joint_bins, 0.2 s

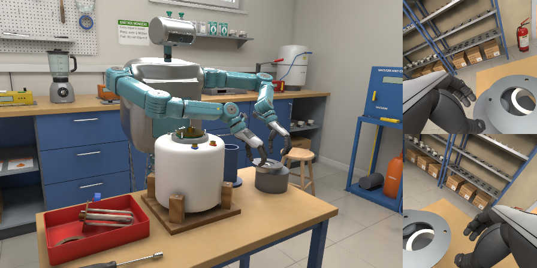R joints 86 -9 -92 64 45 -59 82, 571 169 855, -3 26 -96, 99 13 0, 35, tips 15 21 124, 24 72 125, 6 72 125. L joints 94 74 -105 118 39 -53 95, 519 338 850, 11 -23 -97, -90 -43 0, 36, tips 15 -21 125, 24 -72 125, 6 -72 125. Torso joints 246. Base. Camera 1374 -579 1243, -83 50 -26, 51 86 3

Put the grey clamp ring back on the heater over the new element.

127 126 128 125 127 129 128 95 128 128 128 128 128 128 128 128 128 127 129 128 126 128 130 127 95 128 128 128 128 128 128 128 128 128 128 128 128 128
